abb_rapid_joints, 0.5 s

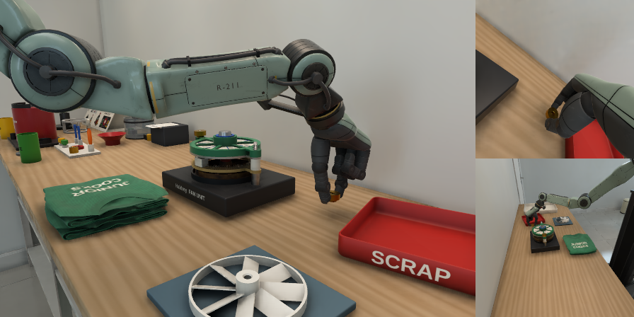R joints 41 40 57 20 -66 -34, 678 -420 46, -1 1 -100, 98 -18 -1, 13, tips 20 34 148, 21 77 150, 9 54 76, -14 51 67. Torso joints 646. Base. Camera 81 -676 269, 75 62 -24, 63 -77 -2
MoveAbsJ [41.4,39.9,56.9,20.0,-65.8,-33.9], vmax, fine, tool0;
g_MoveTo 13.0;
Set_thumb [20.0,33.5,148.4];
Set_index [20.9,77.0,150.3];
Set_middle [8.5,54.2,75.6];
Set_ring [-14.2,51.5,67.2];
Set_torso [646.2];
Set_base [0.0,0.0,0.0];

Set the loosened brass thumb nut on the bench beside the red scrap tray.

MoveAbsJ [41.2,39.4,53.2,20.3,-61.5,-35.5], vmax, fine, tool0;
g_MoveTo 0.0;
Set_thumb [20.5,42.7,146.1];
Set_index [22.5,66.9,147.3];
Set_middle [8.5,53.5,76.3];
Set_ring [-14.2,51.5,67.1];
Set_base [0.1,0.0,0.0];
